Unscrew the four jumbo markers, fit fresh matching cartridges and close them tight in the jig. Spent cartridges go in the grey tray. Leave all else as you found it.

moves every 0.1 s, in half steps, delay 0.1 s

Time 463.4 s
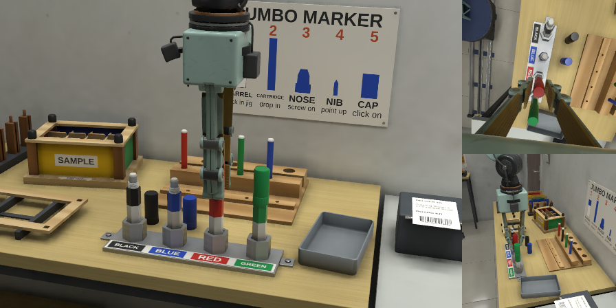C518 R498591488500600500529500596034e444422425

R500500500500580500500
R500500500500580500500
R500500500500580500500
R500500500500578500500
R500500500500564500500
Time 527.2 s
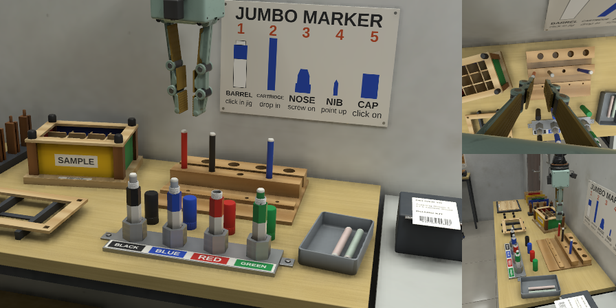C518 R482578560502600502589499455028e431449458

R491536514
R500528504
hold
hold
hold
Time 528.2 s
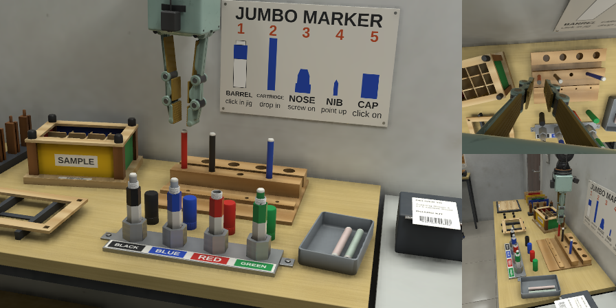C518 R480585563500600500590500456028e432458464

R500534500
R499520498
R500510500
R500504500
hold
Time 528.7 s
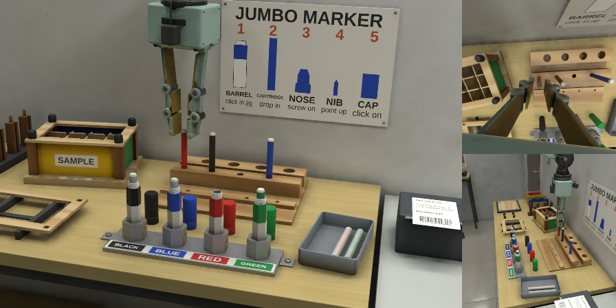C518 R480591563500600500590500456028e432460465

hold
R500502500500500500480
hold
hold
hold
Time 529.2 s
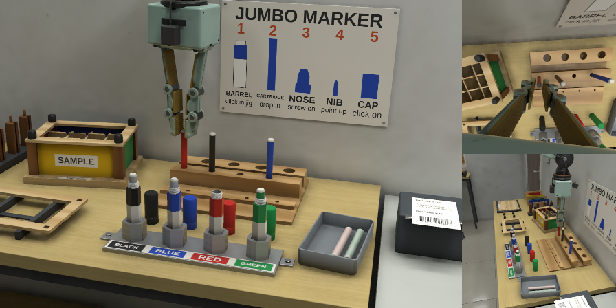C518 R480591563500600500590500456013e432460465

hold
hold
R500494500500500500496
R500470500500502500500
R500440500500504500500
R500414500500504500500
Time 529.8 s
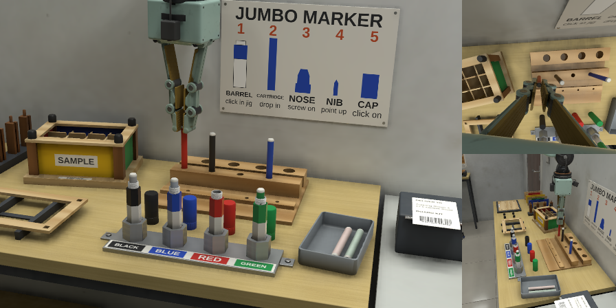C518 R480587563500600500589500455011e432459465

R501402497500506500500
R503404485498508501500
R506412469498508501500
R515436447498506501500
R520458423498506501500
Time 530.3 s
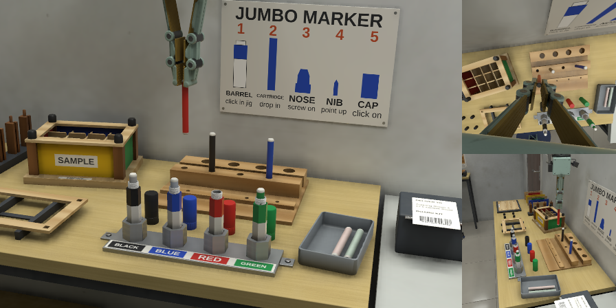C518 R481562558501600501586500449011e429446457

R523482408498508501500
R523494399496508502500
R524498396496506502500
R524498396496506502500
R524498396496506500500
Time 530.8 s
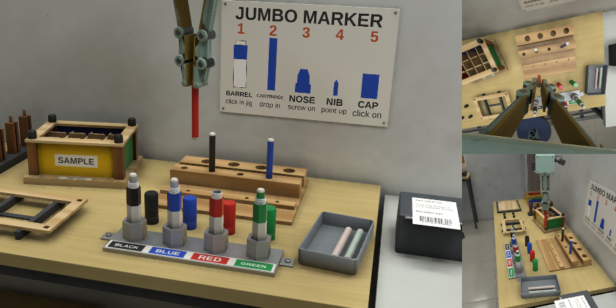C518 R487558532500600502583501444011e431428440

R523500399496506500500
R523500399496506500500
R525498398496506500500
R523498399496506500500
R523502404496506500500
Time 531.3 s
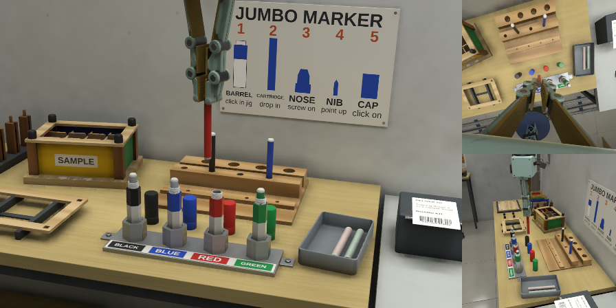C518 R494558504500600501579501439011e433415423

R518508424496506502500
R514514445496506502500
R508522468
R504526486497502499500
R502518499
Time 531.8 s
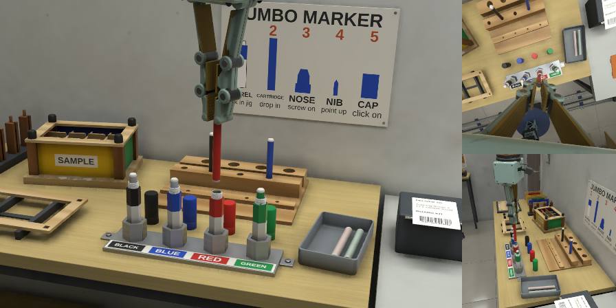C518 R498562488499600501577501436011e435410414

hold
hold
hold
hold
R500504500
R500508500
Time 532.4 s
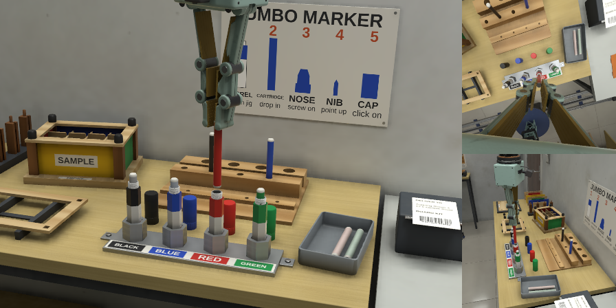C518 R498563488500600500576500435011e436410415

R498512501
R498514501
R500520500
R499530498
R499548498
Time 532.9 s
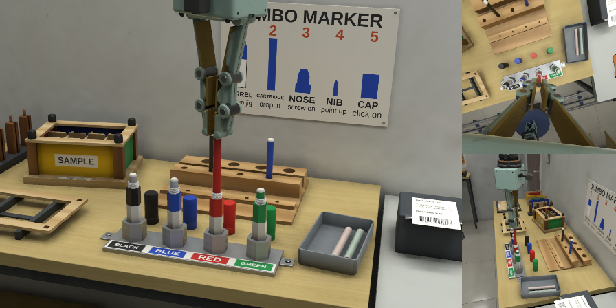C518 R498568488500600500576500435011e437412416

R499564498
R501574497
R500572496
R498556496
R499536498
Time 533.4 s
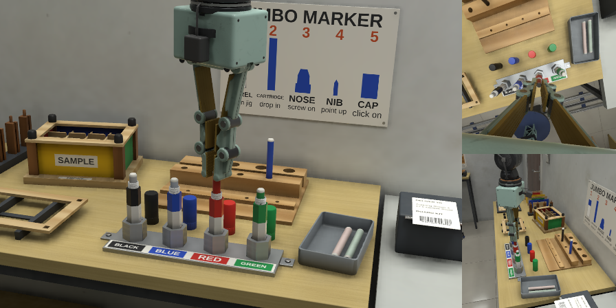C518 R498586488499600500576500435011e442419422

R499518498
R500512500
hold
hold
hold
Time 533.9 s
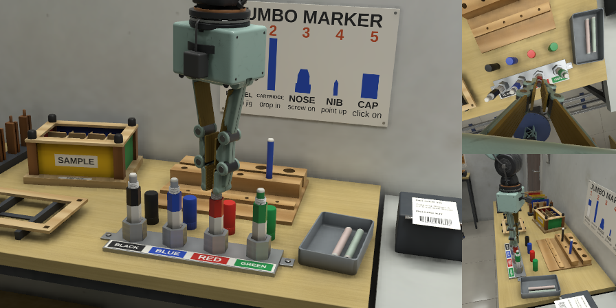C518 R498590488500600500576500435011e444422424

hold
R500500500500500500516
hold
hold
hold
hold
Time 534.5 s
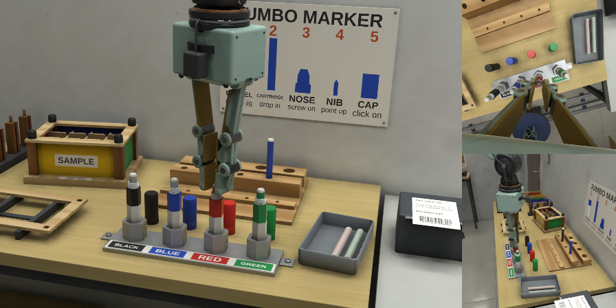C518 R498590488500600500576500435026e444422424

hold
R498486501
R496462500500498500500
R484452504500496500500
R467462511500494500500
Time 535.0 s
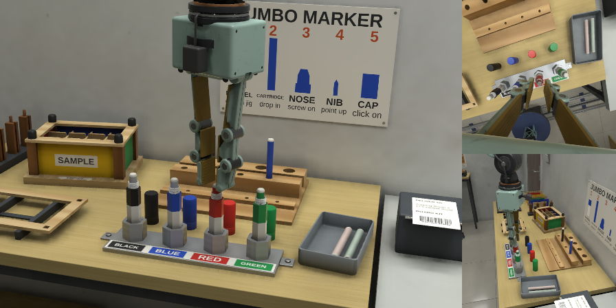C518 R497586488500600500577500436027e442419423

R446482518498494501500
R430494522498494501500
R437514522500494500500
R457532514500494500500
R480542506
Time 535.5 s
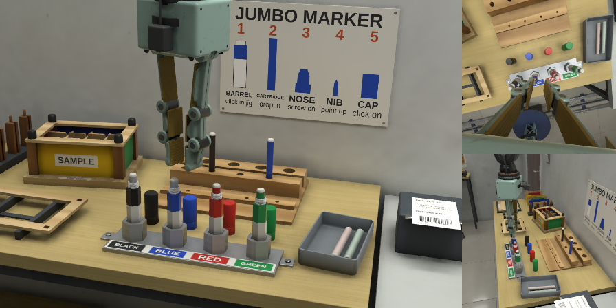C518 R483582492501600500580500440028e433415424

R494540501499498503500
R500526500501498502500
R500510500
hold
R500500500
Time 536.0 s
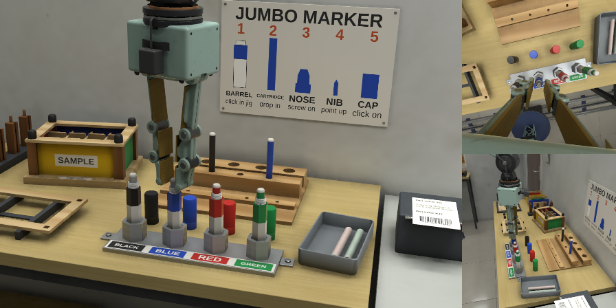C518 R480590493500600500582500442027e434418428

hold
R500500500500500500480
hold
hold
hold
hold
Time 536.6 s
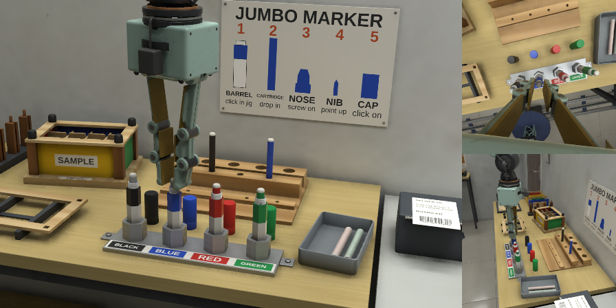C518 R480590493500600500582500442016e434418428

hold
R500484500
R500454500
R500426500
R500410500
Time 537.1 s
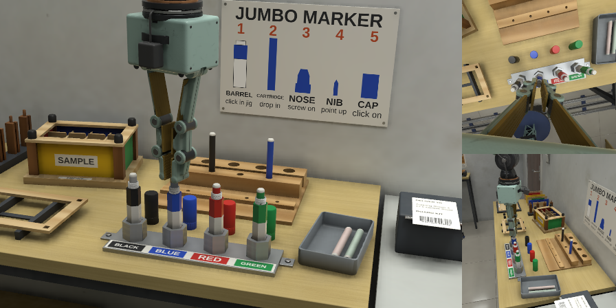C518 R480585493500600500582500442011e432416426

R502410499
R504418498
R512442498504502498500
R529470496508504494500
R550494491516506487500
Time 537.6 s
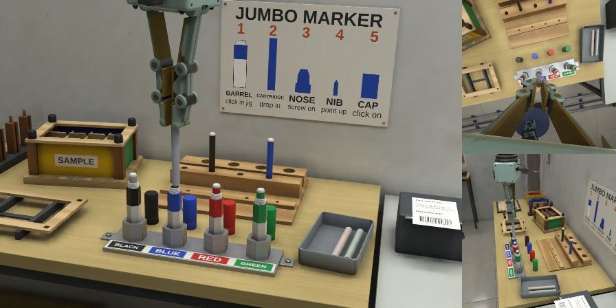C518 R481564493501600502581500442011e426406416

R569514488525510482500
R581524486531512477500
R591530483532512471500
R596532480531512470500
R596532480532512467500
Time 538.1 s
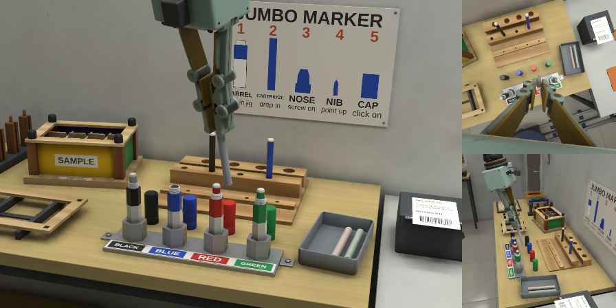C518 R500567490518596522576501435011e430403407

R592532480530510468500
R580528484526506472500
R576524482523502476500
R576530482524494478500
R569536488523484476500
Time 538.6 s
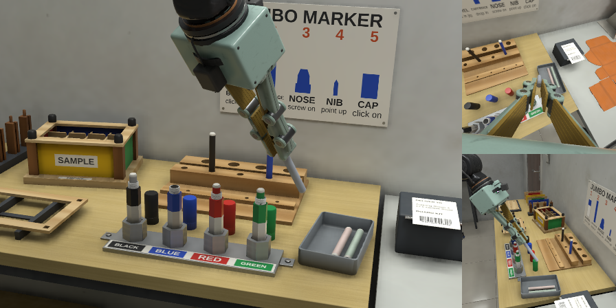C518 R523575486541580543571500430011e442408405

R564544488524478478500
R556554490526468481500
R545568491527462483500
R532580492526460489500
R518582495520466491500
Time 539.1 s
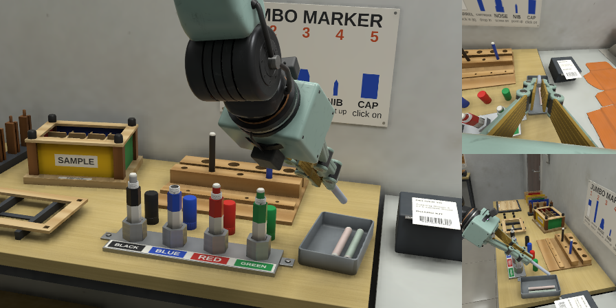C518 R540588483541561568586499448011e469426402

R508572498515480494500
R499556498510494497500
R500540500506500499500
R498526501
hold
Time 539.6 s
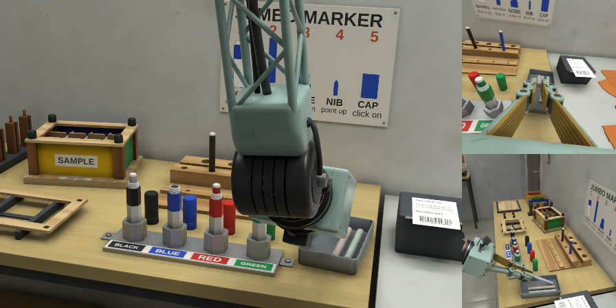C518 R543605482532550580593500462011e489448401

hold
hold
hold
R500500500502500499517
hold
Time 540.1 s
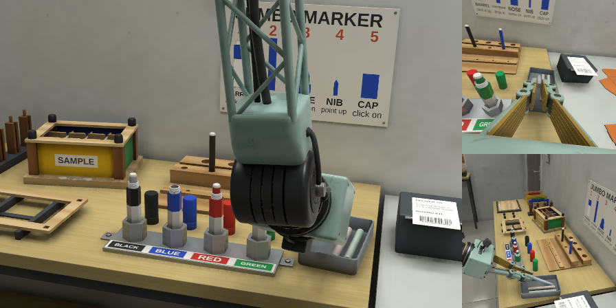C518 R542606482532550580593500462011e490449401

R500502500500500500500
R500500500
R500492500498500501500
R500468500492504502500
R501444502485510506500
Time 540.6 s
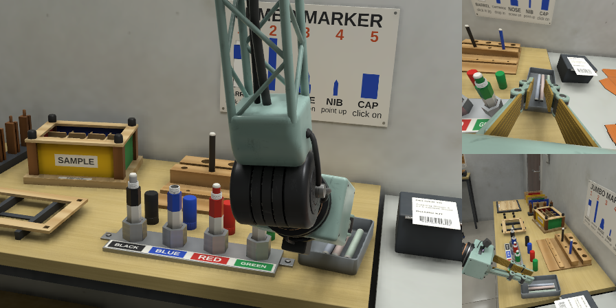C518 R542606482532550580593500462028e490449401

R499432510480526509500
R498434517477540512500
R491438530476544515500
R490446537475540516500
R484458547475530516500
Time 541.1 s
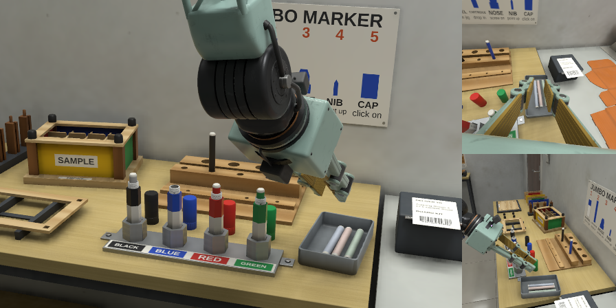C518 R542589486544565562581501441028e467426406

R483470552477522517500
R481476562480512518500
R477484580479502520500
R476488590477494521500
R476492595476490522500
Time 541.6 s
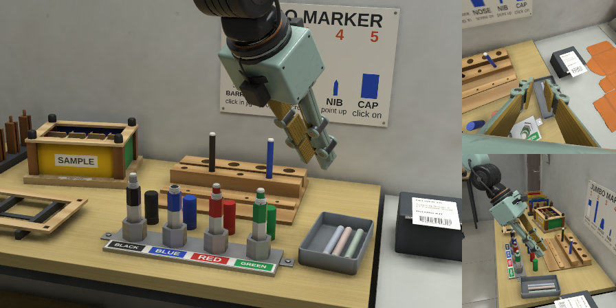C518 R537581502540582540570500429028e450420416

R475492593477490524500
R474492596478490523500
R475496593477490521500
R477496585478490519500
R480498581482492517500
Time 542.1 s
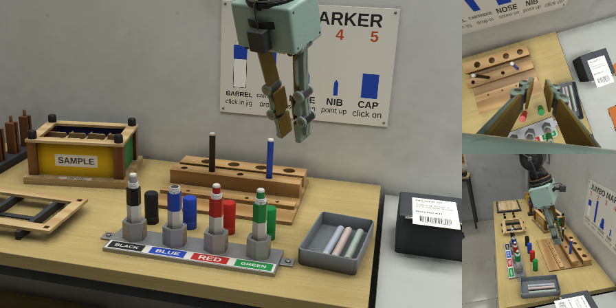C518 R530579528518596521576500435028e451435433

R484500572483494516500
R485502565484494513500
R486512555488494511500
R490522544490496510500
R495534532492496506500
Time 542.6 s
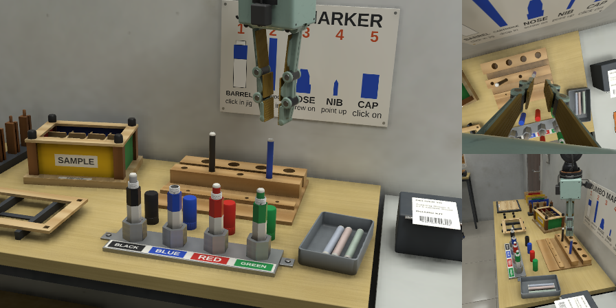C518 R524578547503600504580500440028e455461452

R500538516
R503528501
hold
R502504499
hold
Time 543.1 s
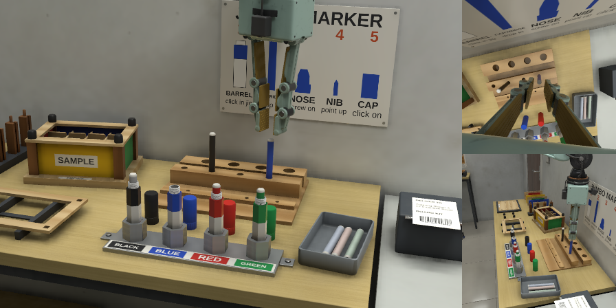C518 R523584551500600500581500442028e456473458

hold
R502518499
R502532499
R500534500
R500520500
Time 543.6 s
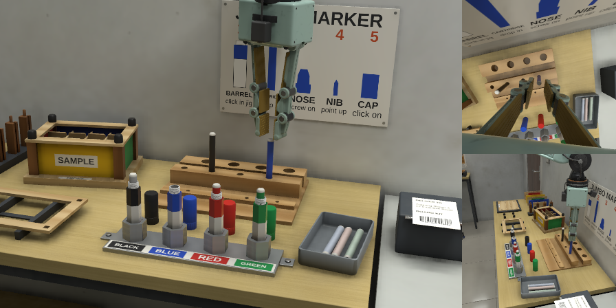C518 R524588551500600500581500442028e457474458

R500508500
hold
R500500500
hold
R500500500500500500480
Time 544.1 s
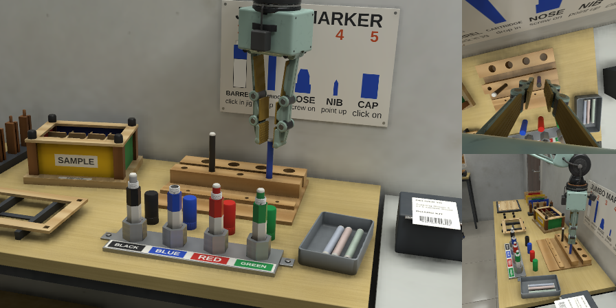C518 R523591551500600500581500442028e457475459

R500500500
hold
hold
hold
hold
R500494500500500500496
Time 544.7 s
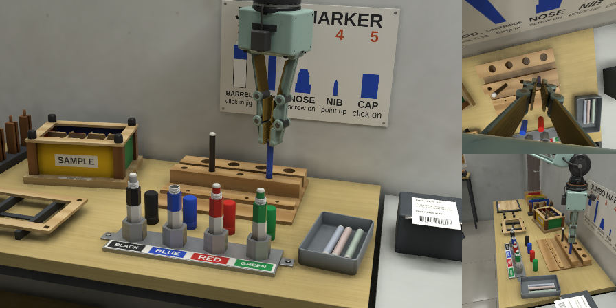C518 R523591551500600500581500442011e457475459

R500468500
R500436500
R499406498
R498396496
R489400483
